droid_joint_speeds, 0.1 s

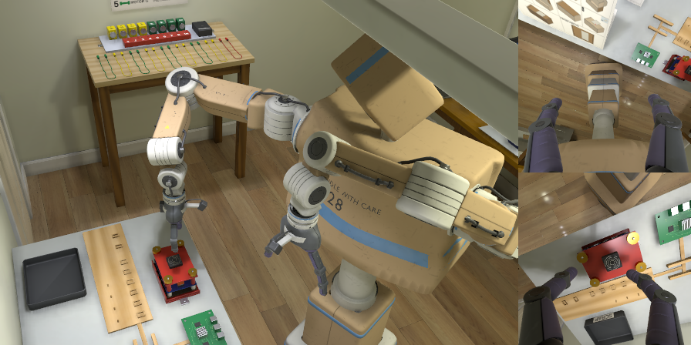R joints 90 82 -113 120 -69 -12 84, 240 -459 985, 0 0 -100, 74 67 0, 74, tips 0 -50 146, 0 41 147. L joints 129 -12 -95 91 -75 37 -74, 284 -21 1233, 0 0 -100, 0 -100 0, 126, tips 0 75 146, 0 -74 147. Torso joints 664. Base. Camera 925 390 2095, -60 -50 -62, -66 75 5

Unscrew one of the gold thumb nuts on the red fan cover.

[-0.06, 0.07, 0.00, -0.01, 0.06, -0.02, 0.30, 0.55, 0.000, 0.024, 0.000, 0.000, -0.042, 0.000, 0.00, 0.00, 0.00, 0.00, 0.00, 0.00, 0.00, 0.00, 0.000, 0.000, 0.000, 0.000, 0.000, 0.000, 0.000, 0.000, 0.000, 0.00]
